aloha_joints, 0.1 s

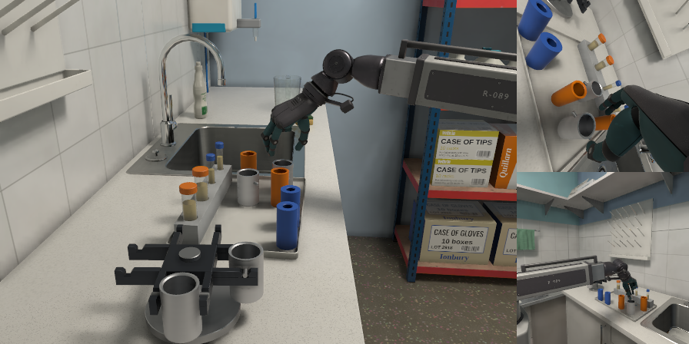R joints 24 95 45 19 -58 -58, 649 -216 122, 13 -28 -95, 92 39 1, 60, tips 15 10 122, 24 85 123, 6 85 123, -9 32 78, -18 33 70. Torso joints 680. Base. Camera 691 819 465, 2 -93 -37, -100 -2 0
[0.423, 1.658, 0.045, 0.328, -1.014, -1.006, 0.64, 0.015, 0.010, 0.122, 0.024, 0.085, 0.123, 0.006, 0.085, 0.123, -0.009, 0.032, 0.078, -0.018, 0.033, 0.070, 0.680, 0.000, 0.000, 0.000]

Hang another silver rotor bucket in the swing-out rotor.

[0.423, 1.649, 0.045, 0.325, -1.005, -1.010, 0.65, 0.015, 0.010, 0.122, 0.024, 0.085, 0.123, 0.007, 0.085, 0.122, -0.009, 0.032, 0.078, -0.018, 0.033, 0.071, 0.681, 0.000, 0.000, 0.000]
